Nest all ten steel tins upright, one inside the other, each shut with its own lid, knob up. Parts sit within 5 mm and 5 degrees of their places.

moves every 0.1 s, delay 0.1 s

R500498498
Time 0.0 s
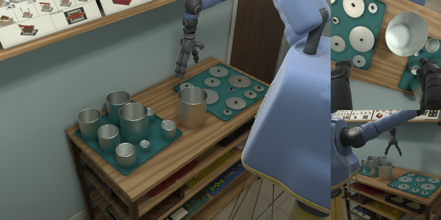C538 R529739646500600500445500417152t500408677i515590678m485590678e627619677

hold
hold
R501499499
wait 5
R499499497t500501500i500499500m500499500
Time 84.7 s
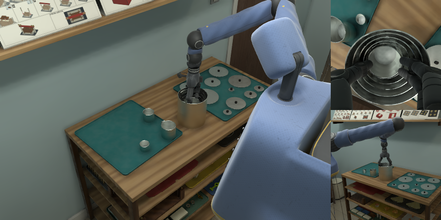C538 R535774619500600500532500595063t500457676i515542678m485542678e634647631

hold
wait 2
R501498499
R501498500
hold
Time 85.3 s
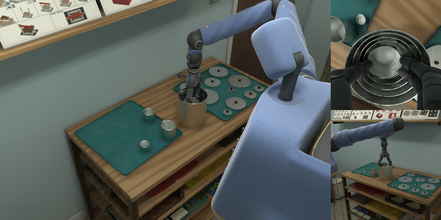C538 R535774619500600500532500595063t500457676i515542678m485542678e634647631

hold
R500498499
hold
hold
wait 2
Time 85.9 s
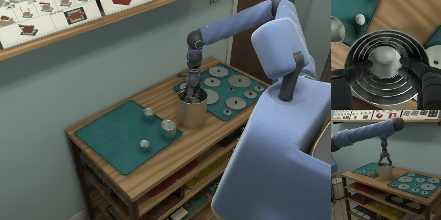C538 R535774620500600500532500595063t500456676i515542678m485542678e634647631

hold
Rt500530492i500478495m500477495
Rt500517496i500488498m500487498
Rt500502500i500499500m500499500
Rt500497500i500503500m500503500
Ri500504500m500504500
Rt500496500m500505500
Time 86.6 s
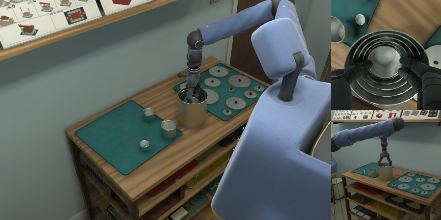C538 R535774620500600500532500595064t500456677i515542678m485542678e634647631

Rt500498500i500504500m500505500
Rt500499500i500504500
R500497499i500505500m500505500
R500494499
R501491499
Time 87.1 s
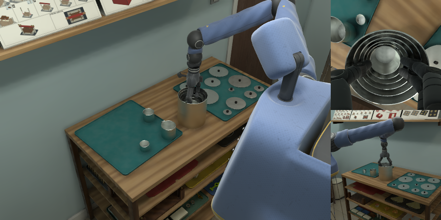C538 R535773620500600500532500595068t500454676i515544678m485545678e634647631

R501487499i500504501m500504500
R500488499
Ri500499500m500499500
R500497498i500497500m500497500
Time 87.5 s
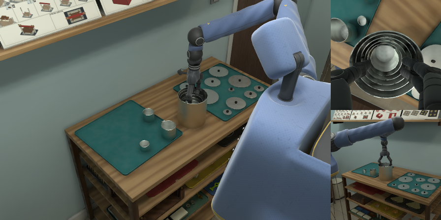C538 R535769620500600500532500595073t500453676i515548679m485548678e635646631

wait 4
R500498498
hold
hold
hold
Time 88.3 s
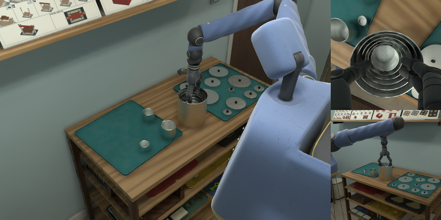C538 R535769620500600500532500595070t500453676i515545678m485545678e635646631

R500490498t500501500i500499500
R500481498t500508499i500493499m500494499
R497473495t500503500i500497500m500497500
R491471489t500508499i500494499m500494499e494486497
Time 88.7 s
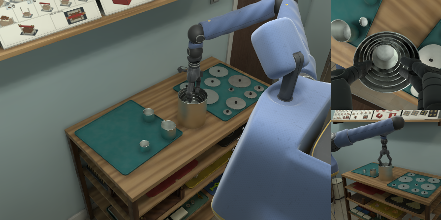C538 R535764620500600500533500595063t500457676i515542678m485543677e636645630

R481478477t500517497i500486498m500486498e478484498
R470486466t500499500i500499500m500499500e464485499
R464495461t500494501i500503500m500503501e455490499
R462498460t500490502i500507501e453492498
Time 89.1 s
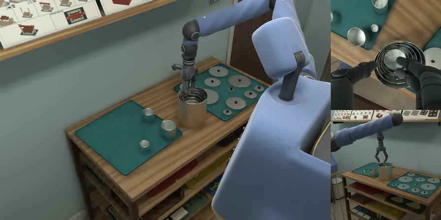C538 R525757610500600500532500595048t500465675i515535677m485536677e627638629

R464504459499499500500e453497498
R466511460e452500497
R470523465e454510498
R474534470i500501500e458518500
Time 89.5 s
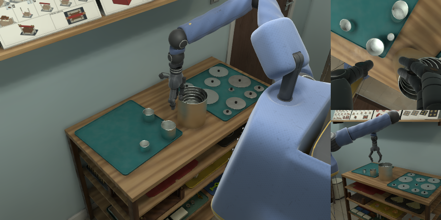C538 R511759596501600500532500595060t500458676i515540678m485541678e606634628

R482542479
R490544487
R497537494
R500526498
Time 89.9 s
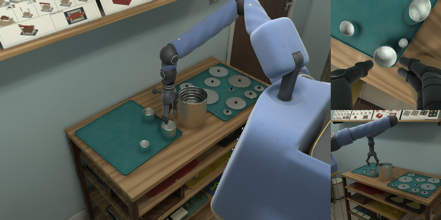C538 R503778586501600500532500595061t500458677i515541678m485541678e590643628

R501512499
hold
hold
hold
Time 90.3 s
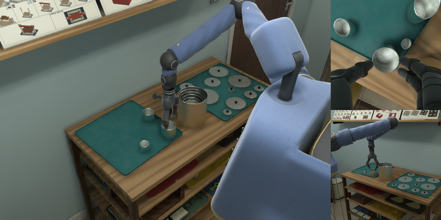C538 R503783586500600500532500595061t500458677i515541678m485541678e588648629

R499504500
R499509501
R499510501e496507500
R500508500e498504500
